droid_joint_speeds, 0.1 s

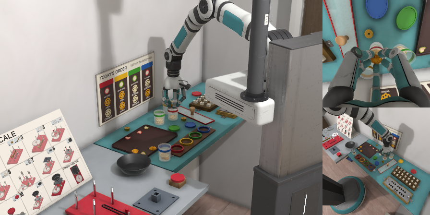R joints 0 69 70 1 41 -49, 700 -1 80, 0 1 -100, 68 74 1, 27, tips 0 -21 146, 20 -7 146, 13 17 146, -13 17 146, -21 -7 146. Torso joints 835. Base. Camera -1065 1154 971, 78 -48 -40, -53 -85 -1

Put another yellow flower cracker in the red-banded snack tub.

[0.00, 0.00, 0.00, 0.00, 0.00, 0.00, 0.84, 0.000, -0.021, 0.005, 0.031, -0.020, 0.021, 0.013, 0.019, 0.011, -0.024, 0.022, 0.022, -0.026, -0.008, 0.021, 0.000, 0.000, 0.000, 0.00]
